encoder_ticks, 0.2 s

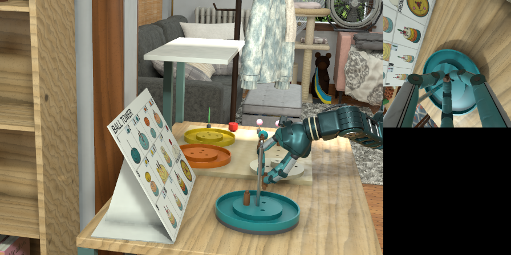R joints -59 28 84 -61 -71 -121, 494 383 95, 54 0 -84, -84 2 -54, 12, tips 0 -14 152, 13 7 152, -12 7 152. Torso joints 615. Base. Camera 431 1729 585, 18 -95 -27, -98 -20 3
1376,2369,3003,1353,1244,669,12,0,-14,152,13,7,152,-12,7,152,615,0,0,2048

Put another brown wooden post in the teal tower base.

1363,2394,2937,1348,1268,697,0,0,-7,149,3,1,147,-2,2,147,615,0,0,2048
